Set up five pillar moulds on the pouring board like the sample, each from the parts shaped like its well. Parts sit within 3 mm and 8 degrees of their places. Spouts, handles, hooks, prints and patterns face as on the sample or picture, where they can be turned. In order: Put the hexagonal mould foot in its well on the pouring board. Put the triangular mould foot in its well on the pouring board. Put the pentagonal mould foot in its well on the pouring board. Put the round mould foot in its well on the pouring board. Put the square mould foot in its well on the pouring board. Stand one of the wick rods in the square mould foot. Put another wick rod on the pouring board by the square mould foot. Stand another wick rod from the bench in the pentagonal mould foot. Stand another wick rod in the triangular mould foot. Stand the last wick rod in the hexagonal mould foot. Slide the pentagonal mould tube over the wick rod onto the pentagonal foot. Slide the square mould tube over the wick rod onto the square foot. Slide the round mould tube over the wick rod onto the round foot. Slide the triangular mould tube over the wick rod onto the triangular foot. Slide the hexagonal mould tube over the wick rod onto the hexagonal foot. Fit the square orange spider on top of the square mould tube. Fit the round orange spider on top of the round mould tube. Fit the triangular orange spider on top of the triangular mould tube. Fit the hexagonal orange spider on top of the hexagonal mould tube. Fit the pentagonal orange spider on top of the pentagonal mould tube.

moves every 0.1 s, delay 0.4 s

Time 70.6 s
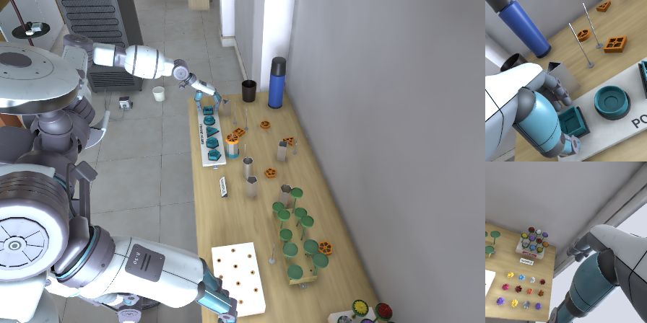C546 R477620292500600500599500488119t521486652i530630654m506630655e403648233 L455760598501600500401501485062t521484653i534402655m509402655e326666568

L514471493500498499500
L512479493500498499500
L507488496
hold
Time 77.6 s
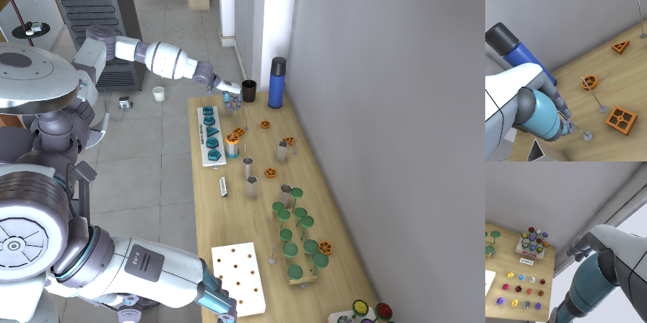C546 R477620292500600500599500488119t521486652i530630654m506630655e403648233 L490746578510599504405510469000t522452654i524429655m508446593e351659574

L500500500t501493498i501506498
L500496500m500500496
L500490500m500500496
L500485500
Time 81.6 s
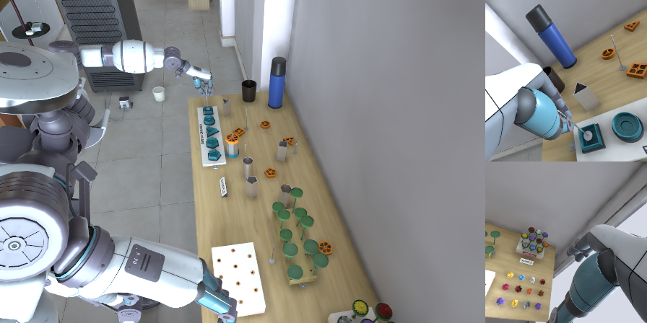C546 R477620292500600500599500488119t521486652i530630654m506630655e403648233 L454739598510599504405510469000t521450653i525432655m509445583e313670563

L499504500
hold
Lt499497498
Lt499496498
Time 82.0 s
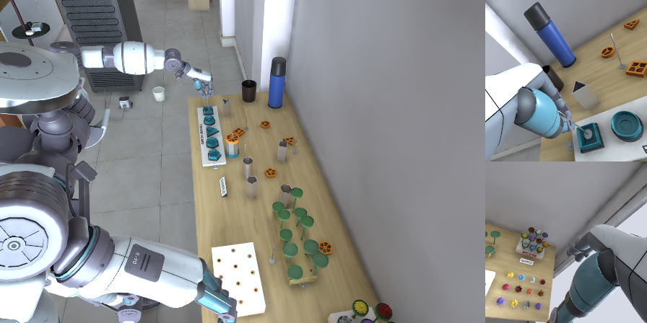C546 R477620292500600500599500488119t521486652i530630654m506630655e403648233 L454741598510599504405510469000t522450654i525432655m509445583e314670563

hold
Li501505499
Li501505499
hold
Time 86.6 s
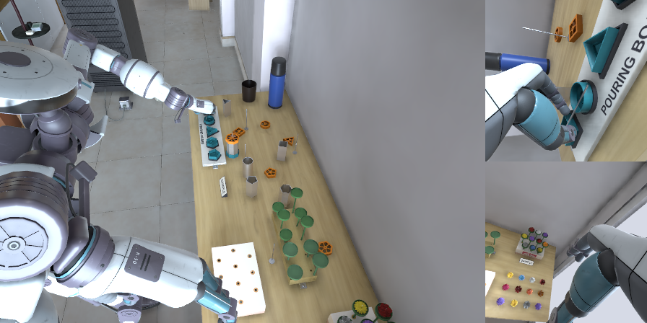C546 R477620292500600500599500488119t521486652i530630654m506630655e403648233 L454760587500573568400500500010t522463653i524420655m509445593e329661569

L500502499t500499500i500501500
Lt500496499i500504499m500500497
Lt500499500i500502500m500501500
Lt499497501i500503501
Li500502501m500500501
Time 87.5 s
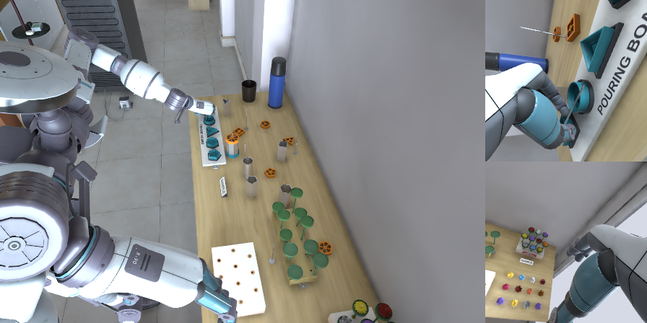C546 R477620292500600500599500488119t521486652i530630654m506630655e402648232 L453761586500573568400500500005t522461653i524423655m509446593e330661570

Lt500495500i500505500
Lt500495500
Lt500499500i500503499
Lt501496498i501506498m500500499
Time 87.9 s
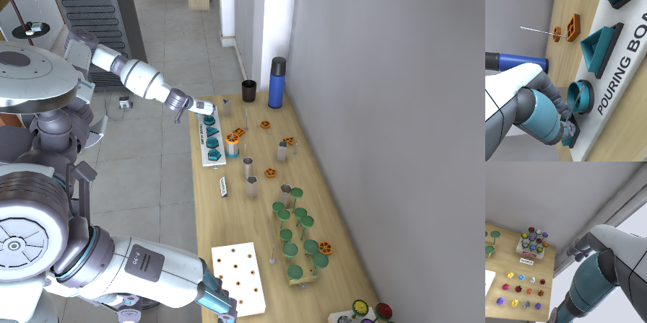C546 R477620292500600500599500488119t521486652i530630654m506630655e402648232 L453761586500573568400500500000t521456653i524430656m509446593e330661570

Lt501495497m500501496
Lt501494498i500502499
Lm500500496
Lm500500496
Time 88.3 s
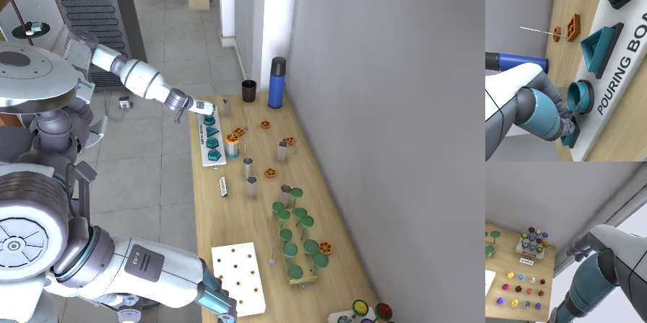C546 R477620292500600500599500488119t521486652i530630654m506630655e402648232 L453761586500573568400500500000t521454654i525434655m509446593e330661570

hold
Lm500500497
hold
Lm500499498
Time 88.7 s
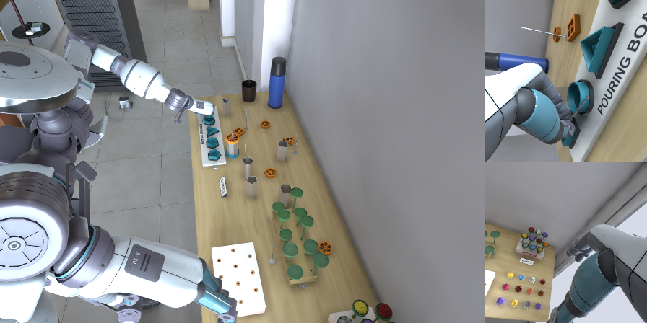C546 R477620292500600500599500488119t521486652i530630654m506630655e402648232 L453761586500573568400500500000t521456654i525437654m509446588e330661570

Re500501500 Le504494501
hold
L500500500e505491501
Le506492501
hold
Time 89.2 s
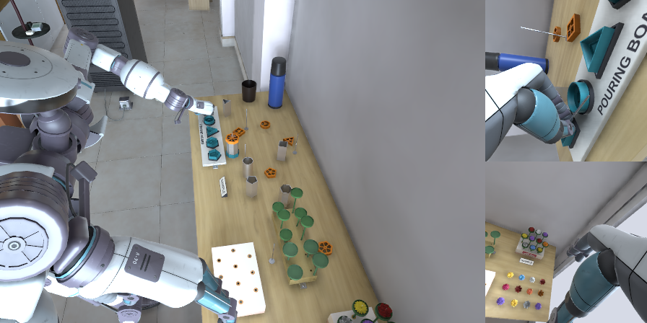C546 R477620292500600500599500488119t521486652i530630654m506630655e402648232 L453761586500573568400500500000t521456654i525437654m509446584e330661570

Le504493501
Lt502492498
Le506493501
L500500500
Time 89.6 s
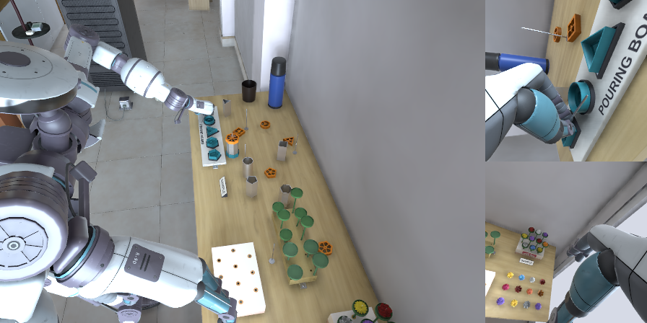C546 R477620292500600500599500488119t521486652i530630654m506630655e403648233 L453761586500574568400500500000t521456654i525437654m509445583e332657570

Le504492501
L501499500501500500500
Le507495501
hold
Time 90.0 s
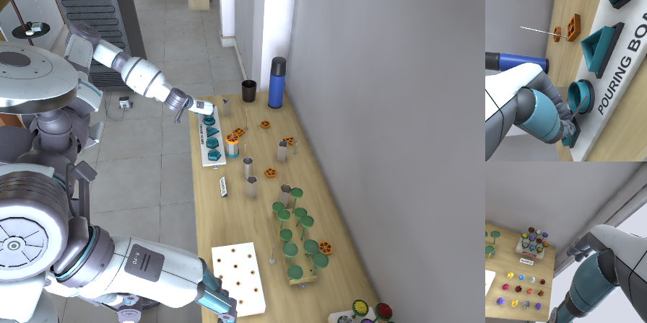C546 R477620292500600500599500488119t521486652i530630654m506630655e403648233 L453761587500574568400500500000t521456654i525437654m509445583e334655571

Le504493501
hold
Le505493501
hold
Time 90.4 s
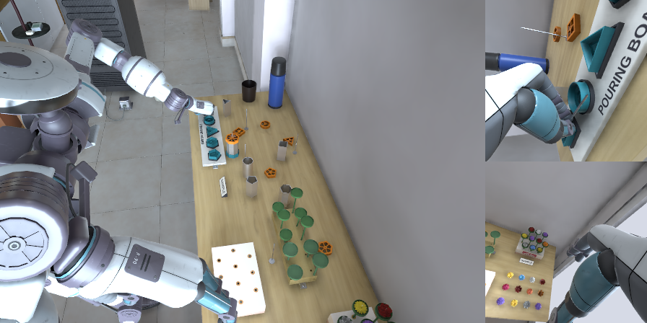C546 R477620292500600500599500488119t521486652i530630654m506630655e403648233 L453761586500573568400500500000t521456654i525437654m509445583e336652571

L500500500e504493501
Le504493501
hold
Le505497500
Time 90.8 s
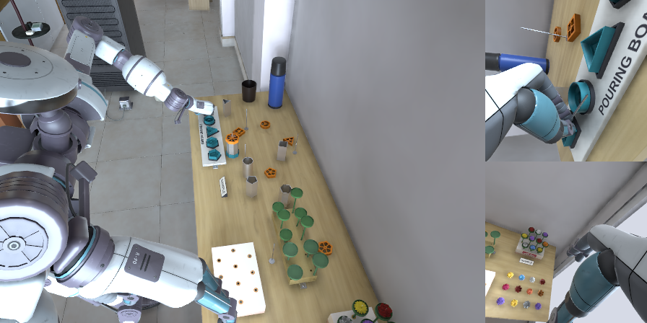C546 R477620292500600500599500488119t521486652i530630654m506630655e403648233 L453761586500573568400500500000t521456654i525437654m509445583e338650572

hold
L500500500e506494500
Le505491501
Re497498499
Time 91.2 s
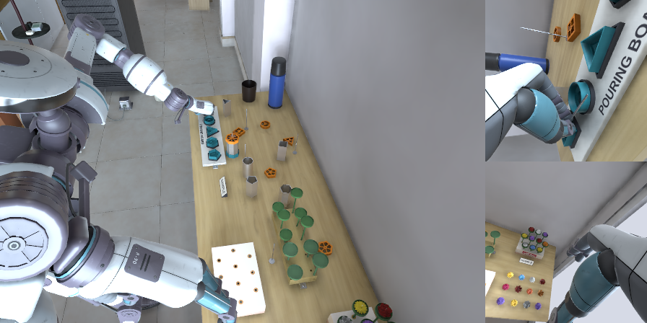C546 R477620292500600500599500488119t521486652i530630654m506630655e402647232 L453761586500573568400500500000t521456654i525437654m509445583e339648572

Le505496500
L499503499
Le506493500
hold
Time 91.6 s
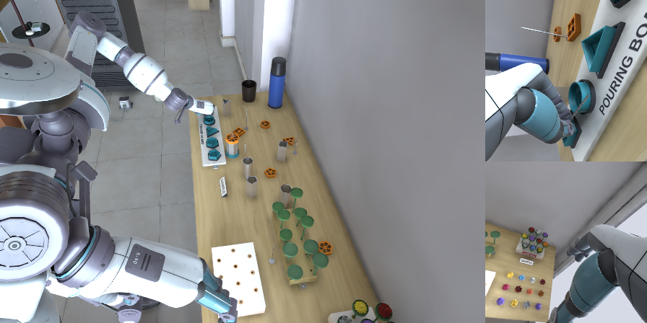C546 R477620292500600500599500488119t521486652i530630654m506630655e403648233 L453761586500573568400500500000t521456654i525437654m509445583e341645572

Le507494500
Le508493500
hold
L501497500497501500500e505489499
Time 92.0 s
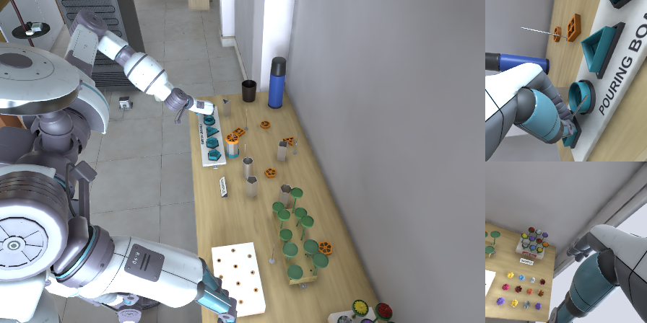C546 R477620292500600500599500488119t521486652i530630654m506630655e403648233 L453761586500573568400500500000t521456654i525437654m509445583e343643572

L501496501493501500500e504482498
L500493503488500500500
L500491503484500500500
L500489504482500500500
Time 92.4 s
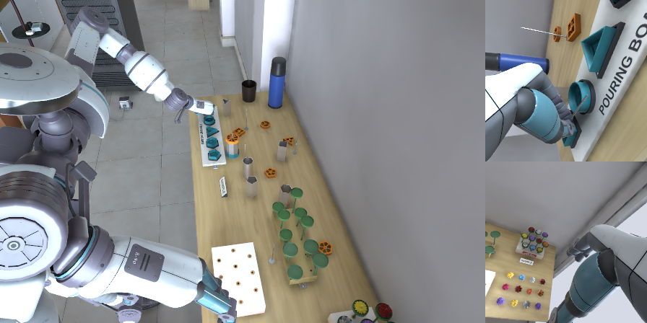C546 R477620292500600500599500488119t521486652i530630654m506630655e403648233 L453761587500573568400500499000t521456654i525437654m509445583e345641572

L500488506480500500500
L500489506480500500500
L501490507480500500500
L501492507480500500500
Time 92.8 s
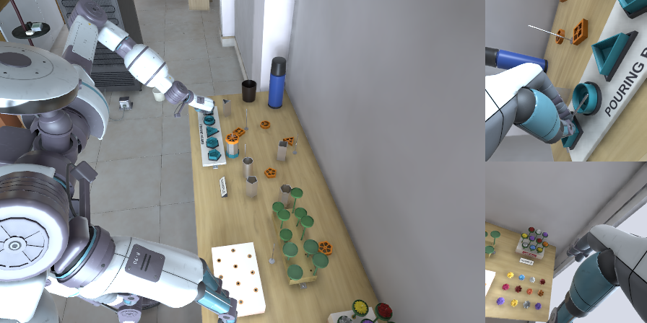C546 R477620292500600500599500488119t521486652i530630654m506630655e403648233 L453759587500583556400500500000t521456654i525437654m509445583e346632571

L502492507481500500500
L502493507482500500500
L502494508482500500500e540478492
L501495508481500500500e537487494
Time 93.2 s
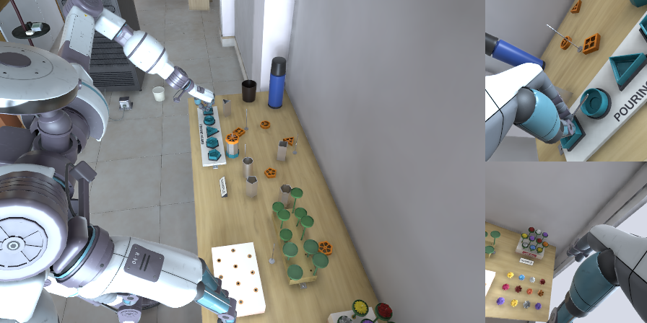C546 R477620292500600500599500488119t521486652i530630654m506630655e403648233 L453755588500595531400500500000t521456654i525437654m509445583e348620568

L499496509480500500500e534497497
L500497510480500500500e530505500
L500499510480500500500e524514504
L501499510480500500500e519521507
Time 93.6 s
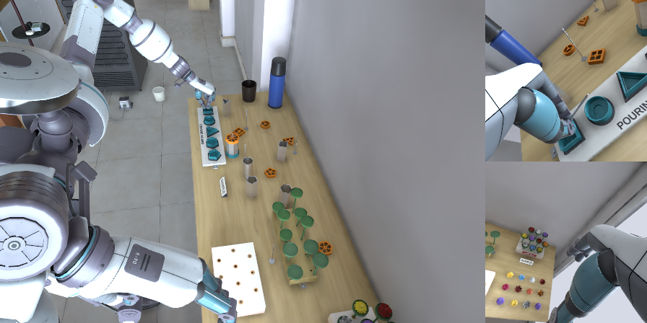C546 R477620292500600500599500488119t521486652i530630654m506630655e403648233 L454752590500600505400500500000t521456654i525437654m509445583e363608565

L501501510480500500500
L500502510480500500500
L500503510480500500500
L501503510481500500500
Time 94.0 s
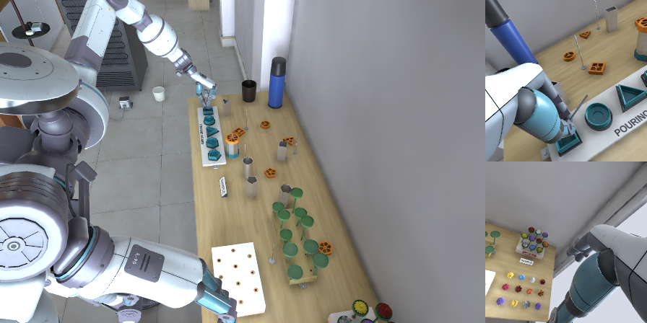C546 R477620292500600500599500488119t521486652i530630654m506630655e403648233 L454750593500597476400500500000t521456654i525437654m509445583e376609564

L501505510481500500500
L501505509482500500500e498548510
L499505507486500500500e494541508
Re501500500 L499503505490500499500e497528504
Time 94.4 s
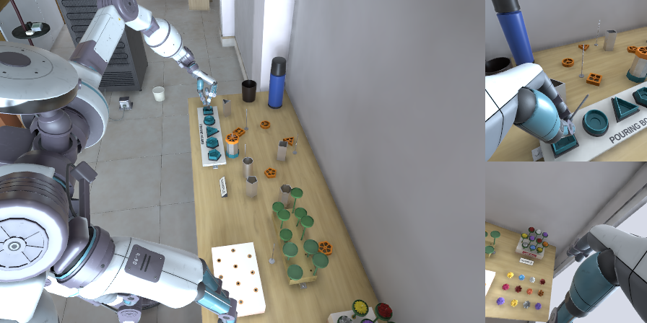C546 R477620292500600500599500488119t521486652i530630654m506630655e403648233 L454750596500586449400500500000t521456654i525437654m509445583e381623568

Le501513501
hold
hold
hold
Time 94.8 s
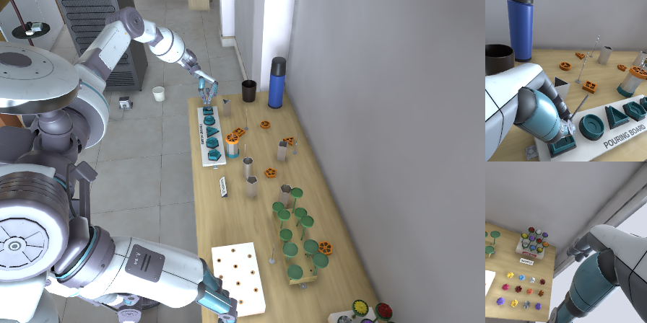C546 R477620292500600500599500488119t521486652i530630654m506630655e403648233 L454751599499571430400499500000t521456654i525437654m509445583e381641572

L502502501500502506500
L502504501500504511500
L504505500501505511500
L503506500501504508500
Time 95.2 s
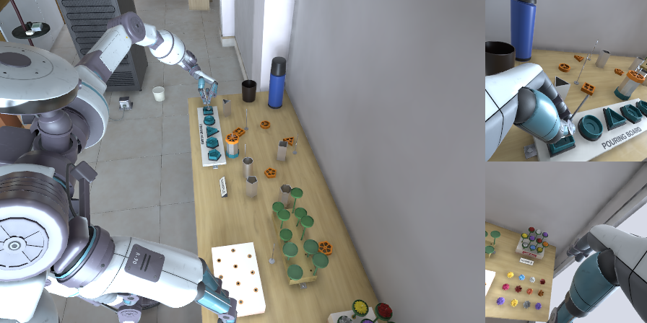C546 R477620292500600500599500488119t521486652i530630654m506630655e403648233 L454751599500568427400500500000t521456654i525437654m509445583e382644573

L501506500
L499506500500501502500
L498506500
L500506500
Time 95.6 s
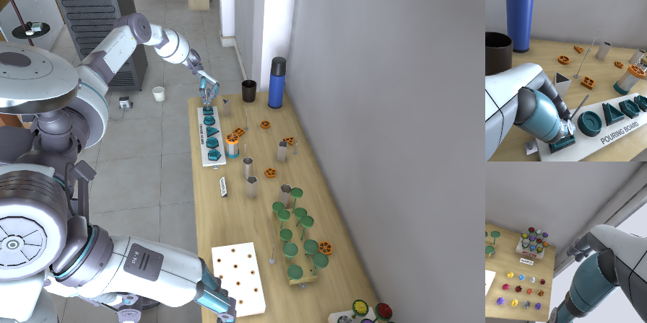C546 R477620292500600500599500488119t521486652i530630654m506630655e403648233 L454752600489568427401489504000t521456654i525437654m509445583e390644571

L501504500
hold
hold
hold
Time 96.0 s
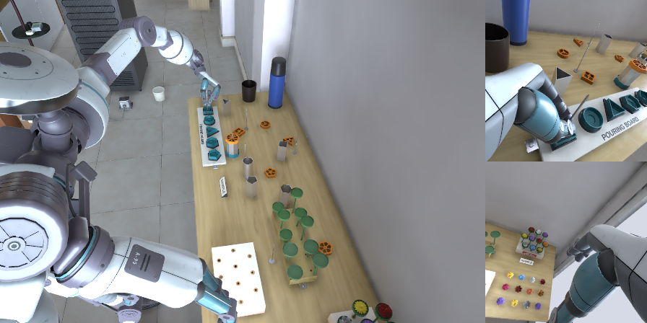C546 R477620292500600500599500488119t521486652i530630654m506630655e403648233 L454755600485567427401485507000t521456654i525437654m509445583e394646570

hold
Lt501495499
L500501500t500499500i500500501
Lt500501500
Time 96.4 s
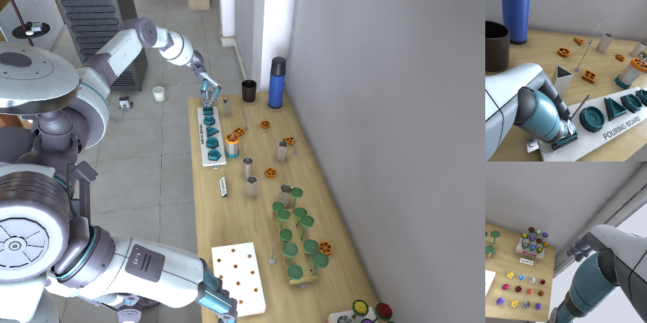C546 R477620292500600500599500488119t521486652i530630654m506630655e403648233 L455756600485567427401485507000t521456654i525437654m509445583e394647570

Li500499501
Li500499500
Lt500501500
Lt500504500i499496501
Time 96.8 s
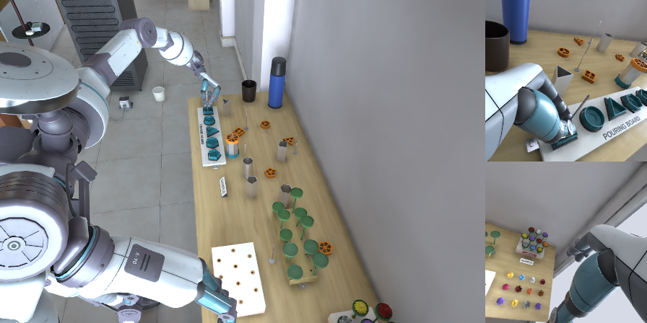C546 R477620292500600500599500488119t521486652i530630654m506630655e403648233 L454756600485567427401485506000t521457654i525436655m509445583e394647570

L500499501t500507499i498489501m500500504
L501492505t501510499i497481501m500501506
L502482509t501509499i498482500m500500507
L503469512t500506500i499489499m500500505
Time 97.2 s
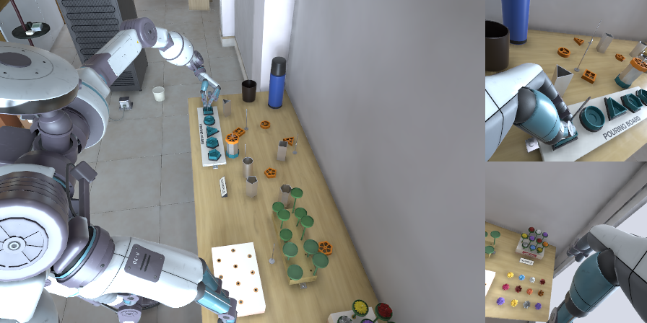C546 R477620292500600500599500488119t521486652i530630654m506630655e403648233 L454756600485567427401485506000t521459654i526438654m509445583e394647570

L502460512t500502500i500497499
L502453510t500499500m500500502
L501450507t500497500
L501450505t500497500
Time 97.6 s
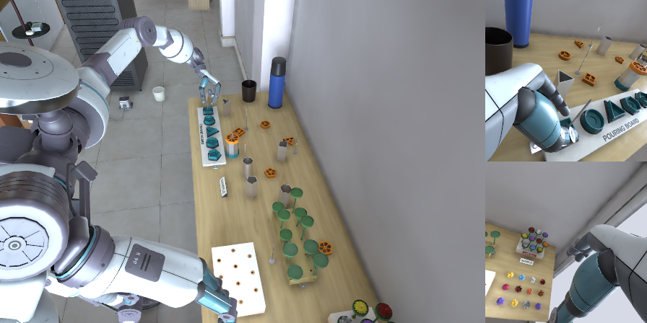C546 R477620292500600500599500488119t521486652i530630654m506630655e403648233 L455751602485567427401485506016t522468653i523419655m509446590e394646570

L500452504t500497500
L500460502
L500470501
L500484500
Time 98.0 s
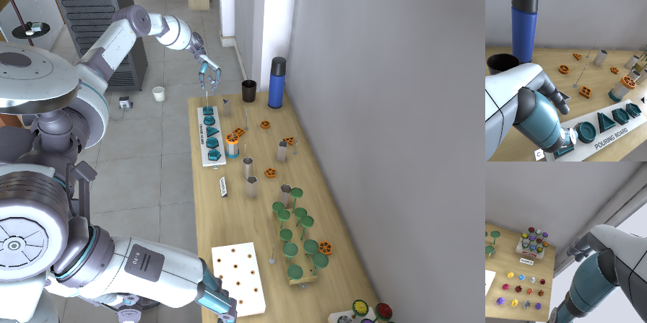C546 R477620292500600500599500488119t521486652i530630654m506630655e403648233 L456731606485567428401485506015t522468653i523418654m509446593e390636570

hold
hold
hold
hold
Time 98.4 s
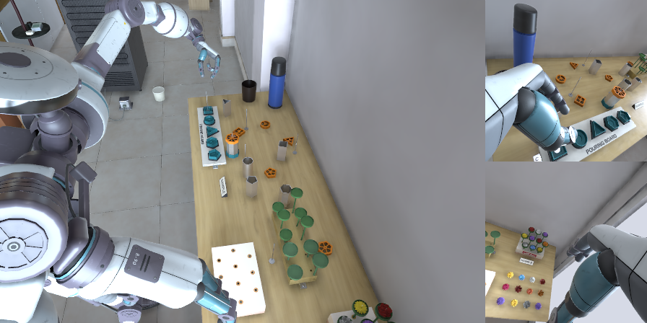C546 R477620292500600500599500488119t521486652i530630654m506630655e403648233 L456716607485567428401485506013t522466653i523418654m509446593e386626568

hold
hold
hold
hold
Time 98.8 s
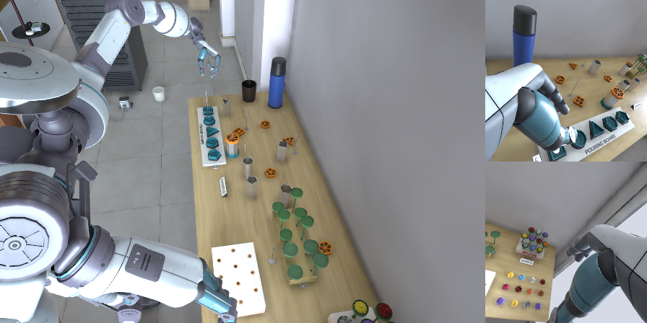C546 R477620292500600500599500488119t521486652i530630654m506630655e403648233 L456716607485567427401485507013t522466653i523418654m509446593e386625568

hold
L500499501
L500499501501499499500e502496499
L500499502501499498500e499497499
L500498502501499498500
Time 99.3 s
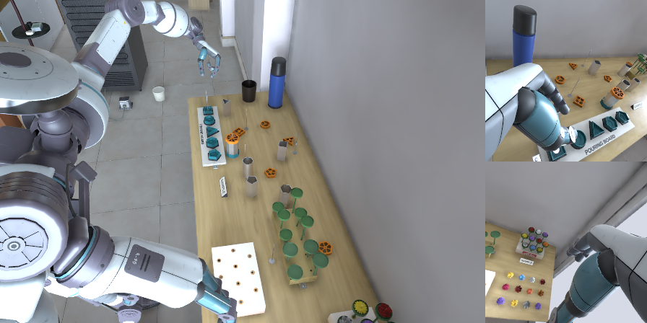C546 R477620292500600500599500488119t521486652i530630654m506630655e403648233 L456716607485567427401485507013t522466653i523418654m509446593e386625568

L500498503501499498500
L500497503501499498500
L500498504502499498500
L500498504502499497500
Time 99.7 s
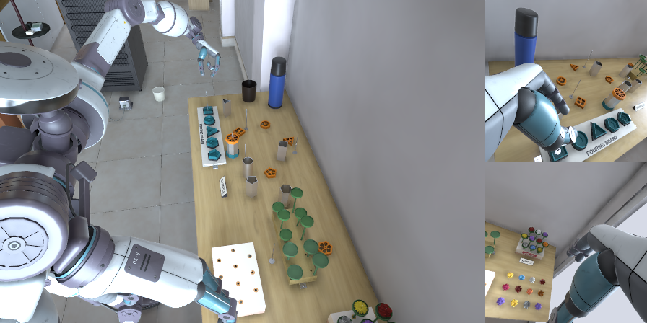C546 R477620292500600500599500488119t521486652i530630654m506630655e403648233 L456715607487568428401486505013t522466653i523418654m509446593e386624568

L500497505502498497500
L499497505502498497500
L500496506503498496500
L499497507503498496500
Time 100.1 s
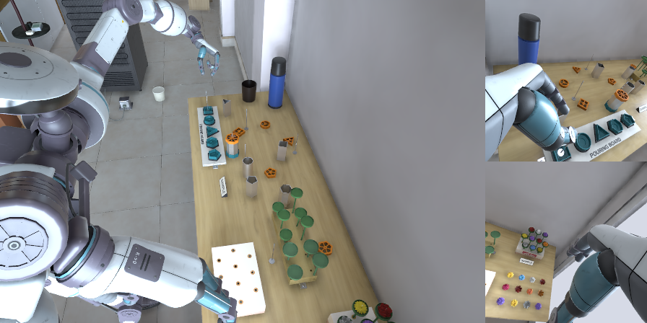C546 R477620292500600500599500488119t521486652i530630654m506630655e403648233 L456714609490570429401489504013t522465653i523418654m509446593e384624568

L499496507503497496500e494496501
L500496507503497495500e494495500
L500495508503497495500e490497500
L499496508503497495500e488499501
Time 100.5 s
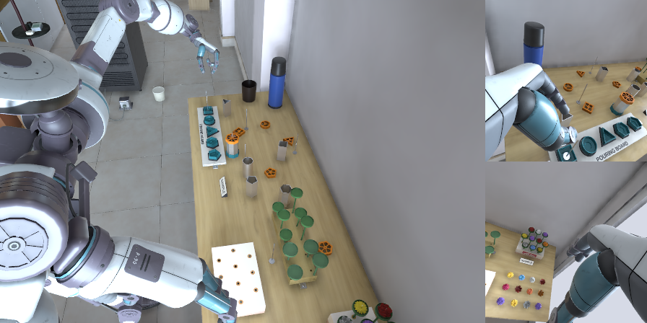C546 R477620292500600500599500488119t521486652i530630654m506630655e403648233 L456713611496573432400495500013t522465653i523418654m509446593e381623568

L499497509503497495500e489499500
L500495509504496495500
L499497510504496495500
L499496509504496494500
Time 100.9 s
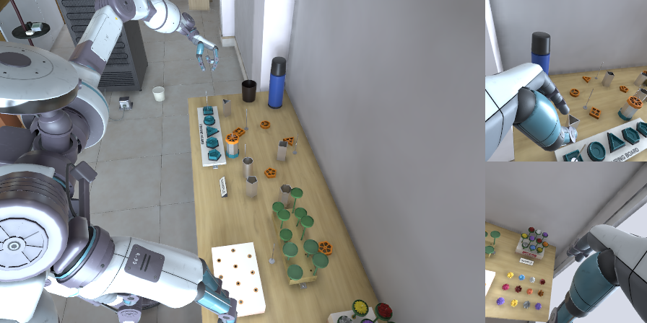C546 R477620292500600500599500488119t521486652i530630654m506630655e403648233 L457711615503576435400501496013t522465653i523418654m509446593e378621569

L498497510504496494500
L498496510504496494500
L498496511504495495500
L499497511504495495500
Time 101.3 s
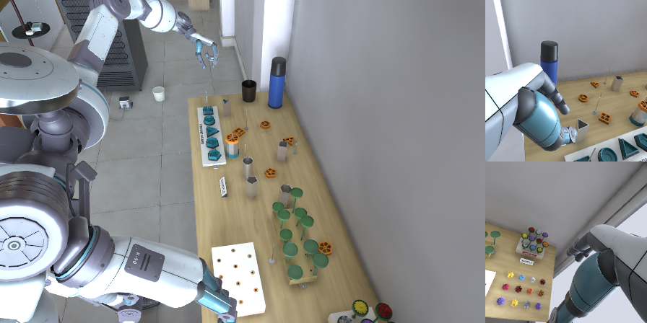C546 R477620292500600500599500488119t521486652i530630654m506630655e403648233 L457710619513579439401509491013t522465653i523418654m509446593e373620569

L499497510504495494500
L499498511504495494500
L498498511505494494500e483501501
L498500511505494494500e482503501
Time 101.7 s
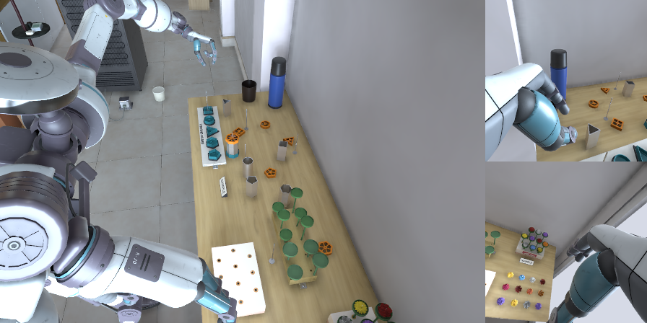C546 R477620292500600500599500488119t521486652i530630654m506630655e403648233 L456709624523580445403518485013t522465653i523418654m509446593e368620569

L498500511504494495500e483504501
L499500511504494495500e485505501
L500500511504494495500e485504500
L499503510504494495500e486505500
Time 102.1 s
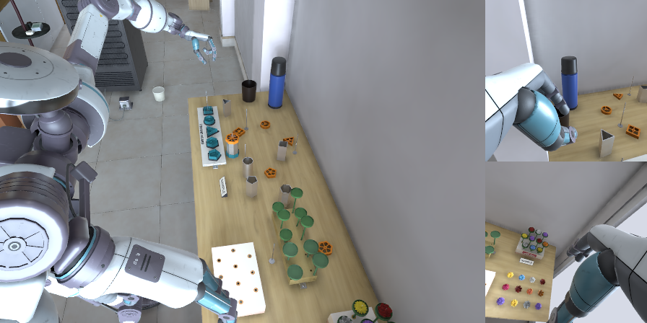C546 R477620292500600500599500488119t521486652i530630654m506630655e403648233 L457708629534581453406527479013t522465653i523418654m509446593e362620569

L499502510504494495500e485506500
L500503509504494495500e485507500
L501503509504494495500e486507500
L501504508504493496500e485507500
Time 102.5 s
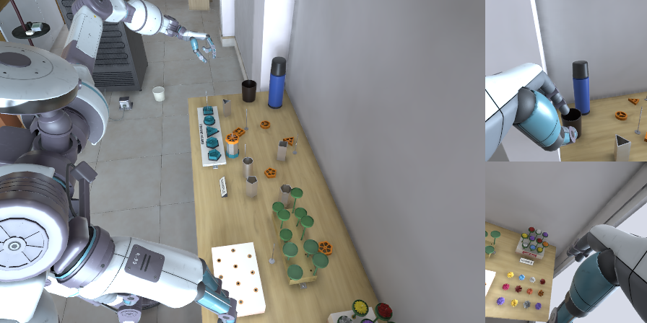C546 R477620292500600500599500488119t521486652i530630654m506630655e403648233 L457708633544581461410535473013t522465653i523418654m509446593e355622569

L501506508503493497500e487508500
L502505507503494497500e488509500
L503506506503494497500e488511501
L503508505503494497500e489511501
